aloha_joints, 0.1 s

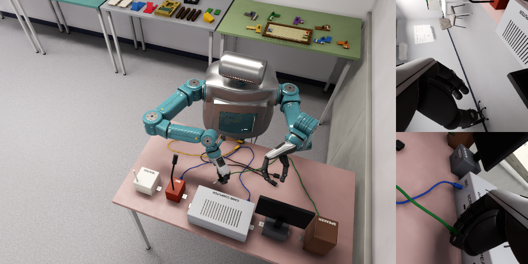R joints 108 39 -88 119 65 -67 46, 528 -76 85, 4 -5 -100, 79 61 0, 8, tips 16 37 123, 21 60 124, 4 60 125. L joints 101 5 -15 76 45 -97 -65, 686 111 373, 76 7 -65, -9 100 0, 30, tips 15 -24 124, 21 -69 126, 4 -69 125. Torso joints 164. Base. Camera 1234 -115 1286, -63 -6 -77, -8 100 -1
[1.769, 0.092, -0.264, 1.321, 0.792, -1.697, -1.138, 0.31, 0.015, -0.024, 0.124, 0.021, -0.069, 0.126, 0.004, -0.069, 0.125, 1.878, 0.689, -1.539, 2.071, 1.126, -1.171, 0.801, 0.08, 0.016, 0.037, 0.123, 0.021, 0.060, 0.124, 0.004, 0.060, 0.125, 0.164, 0.000, 0.000, 0.000]

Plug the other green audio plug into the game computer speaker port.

[1.768, 0.092, -0.264, 1.322, 0.792, -1.697, -1.138, 0.31, 0.015, -0.024, 0.125, 0.021, -0.069, 0.126, 0.004, -0.069, 0.125, 1.871, 0.735, -1.528, 2.067, 1.200, -1.108, 0.635, 0.00, 0.018, 0.051, 0.118, 0.021, 0.049, 0.121, 0.004, 0.056, 0.122, 0.164, 0.000, 0.000, 0.000]
